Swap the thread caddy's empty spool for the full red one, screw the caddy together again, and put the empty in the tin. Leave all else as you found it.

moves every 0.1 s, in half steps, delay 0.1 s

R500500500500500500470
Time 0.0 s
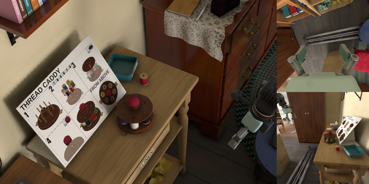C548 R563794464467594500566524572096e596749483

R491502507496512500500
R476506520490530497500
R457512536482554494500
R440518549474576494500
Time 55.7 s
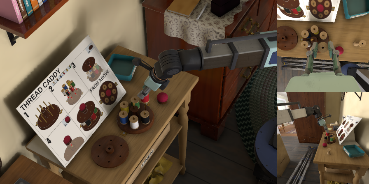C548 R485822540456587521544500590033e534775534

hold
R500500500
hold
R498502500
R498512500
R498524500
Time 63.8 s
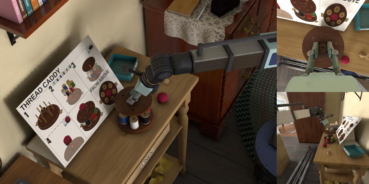C548 R474821534450585516530500595028e526775532

R500510498
R500520498
R500532498
R500536500
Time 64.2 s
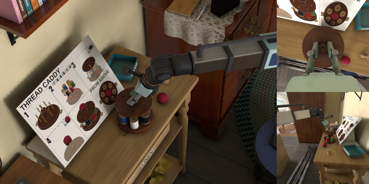C548 R474824534450585516530500595028e526778532

R502538500
R502534500
R502526500
R500518500
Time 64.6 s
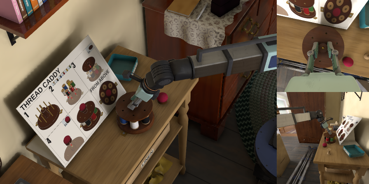C548 R474830534450585516530500595028e527782532

R500512500
R500508500500500500516
hold
hold
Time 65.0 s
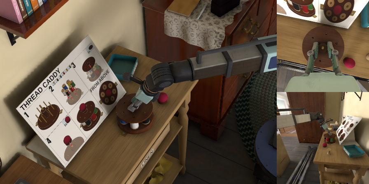C548 R474832534450585516530500595032e527785532

hold
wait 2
R500486500
R502472500500500500518
R509456507498500498500
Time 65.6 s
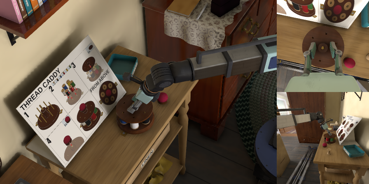C548 R474831534450585516530500595044e527783532

R521452516497498494500
R543470536494496481500
R562496550492494471500
R573518561491492463500
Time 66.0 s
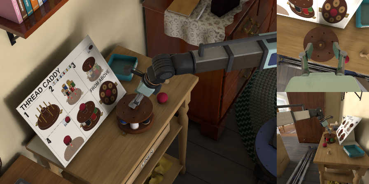C548 R479824538456589513528500596062e529776538

R577526561489492461500
R579528561489492461500
R577532561489492461500
R566542552491492461500
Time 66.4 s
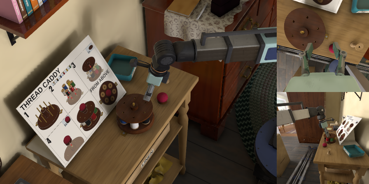C548 R491828548474596506524500597062e530776548

R551550541493492465500
R532550525494494471500
R517542512496496480500
R506524505499498488500
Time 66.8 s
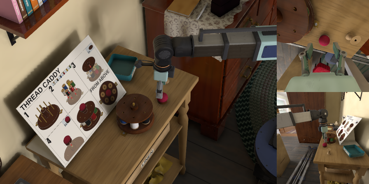C548 R501837556497600500519500598062e528782558

hold
R500502500
hold
hold
R500516500
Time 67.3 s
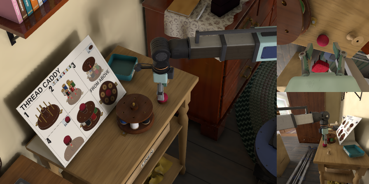C548 R502839556500600500519500598062e527784558

R500532500
R502548500
R502554500
R502546500
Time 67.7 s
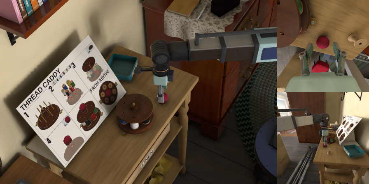C548 R502845556500600500519500598062e527790558

R500532500
R498518500
R500510500
hold
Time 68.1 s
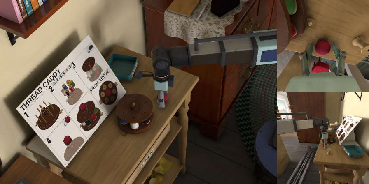C548 R502851556500600500519500598062e527793558

R500502500
R500500500500500500460
R500500500500500500460
R500500500500500500460
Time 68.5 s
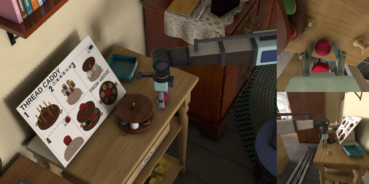C548 R502851556500600500519500598060e527794558

R500500500500500500460
R500502500500500500490
R500502500500500500490
R500502500500500500490
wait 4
R500492500
R500480500
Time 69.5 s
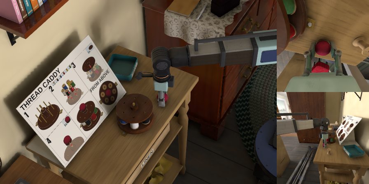C548 R502851556500600500519500598043e527794558

R498458500
R496440498
R485418489
R472406477500498500500
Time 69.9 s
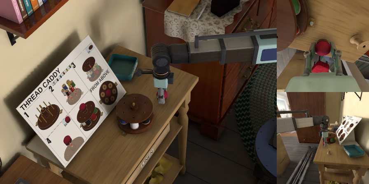C548 R502845556500600500519500598043e527788558

R449410459500494500500
R431424444500488500500
R414442432500486500500
R408456426500484500500
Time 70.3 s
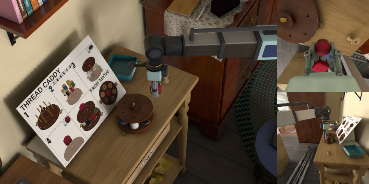C548 R494829550500600500515500599043e519775552

R412466430500486500500
R421476437498488500500
R446494457498490500500
R468512475
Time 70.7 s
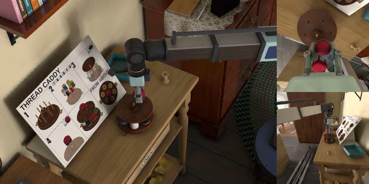C548 R477822536500600500506500600043e500768540

R489516489
R496510498
hold
hold
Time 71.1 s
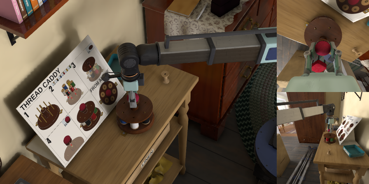C548 R474824534500600500504500600043e499770539

R500506500
R500512500
R500516500
R500516500
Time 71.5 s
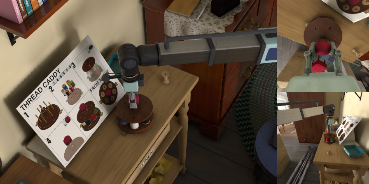C548 R474826534500600500504500600043e499772539

R500514500
R500514500
hold
hold
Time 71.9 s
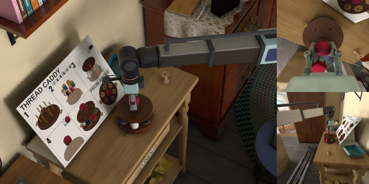C548 R475828534500600500504500600043e499774539

R500502500
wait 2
R500502500500544500500
R500502500500590500500
R498502498500624500500
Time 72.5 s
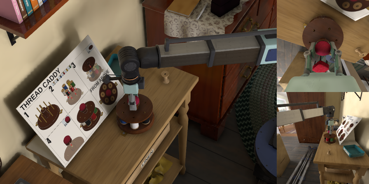C548 R475828534500600500517500599043e499774539

R498502498500632500500
R498502500500632500500
R498502500500632500500
R498502500500632500500
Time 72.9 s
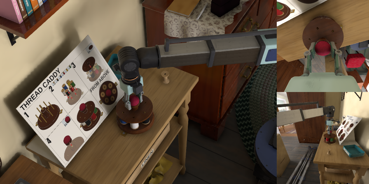C548 R474828534500600500588500547043e499774538

R498502502500634500500
R498502502500634500500
R498502502500632500500
R498502502500632500500
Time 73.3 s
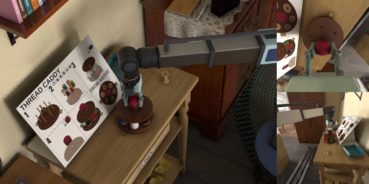C548 R474828534500600500597500478043e499774538

R498502502500632500500
R500502504500634500500
R500502504500634500500
R500502504500632500500
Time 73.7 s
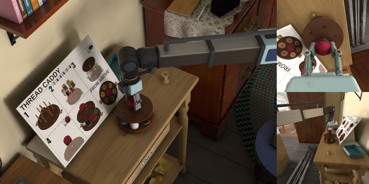C548 R474828534500600500541500409043e499774539

R500502504500632500500
R502502504500632500500
R502502502500634500500
R502502502500634500500
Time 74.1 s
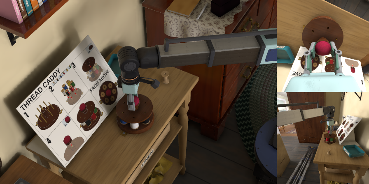C548 R474828534500600500472500404043e499774539

R502502502500632500500
R502502502500632500500
R502502502500632500500
R504502502500634500500
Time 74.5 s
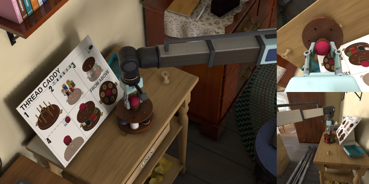C548 R474828535500600500406500465043e499774539

R504502500500632500500
R502502500500632500500
R502502500500632500500
R502502500500634500500
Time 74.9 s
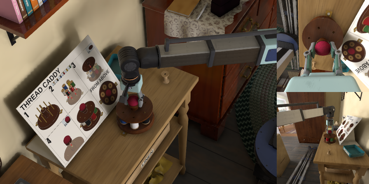C548 R474828534500600500410500544043e499774539

R502502498500628500500
R502502498500602500500
R502502500500570500511
R500502500500536500500
